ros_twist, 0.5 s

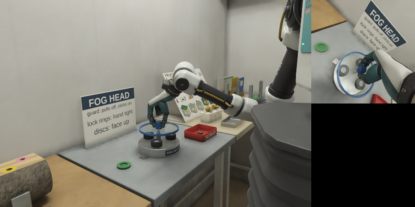R 444 -354 967, -1 0 -100, 96 -29 0, 17, tips 14 29 124, 25 60 125, 5 61 125, -10 42 56, -22 42 51. Camera 228 472 1234, 26 -94 -21, -97 -26 -3

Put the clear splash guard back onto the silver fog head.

twist: {linear: {x: 0.005, y: -0.002, z: -0.002}, angular: {x: 0.00, y: -0.02, z: 0.02}}
gripper: {position: 0.002}
thumb: {thumb_x: 0.000, thumb_y: 0.000, thumb_z: 0.000}
index: {index_x: 0.000, index_y: 0.000, index_z: 0.000}
middle: {middle_x: 0.000, middle_y: 0.000, middle_z: 0.000}
ring: {ring_x: 0.000, ring_y: 0.000, ring_z: 0.000}
little: {little_x: 0.000, little_y: 0.000, little_z: 0.000}
